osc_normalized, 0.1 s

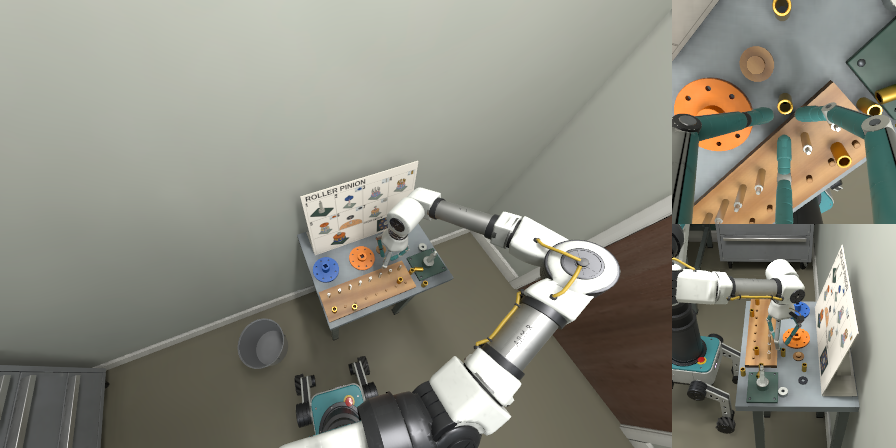R 511 -292 854, 0 0 -100, -92 -39 0, 26, tips 0 -19 200, 17 10 200, -16 10 199. Base. Camera 194 -25 1725, 50 -12 -86, -24 -97 0

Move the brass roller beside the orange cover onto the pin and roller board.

[0.013, -0.010, -0.037, 0.000, 0.000, 0.000, 0.71, 0.000, 0.000, 0.000, 0.000, 0.000, 0.000, 0.000, 0.000, 0.000, 0.000, 0.000, 0.000]
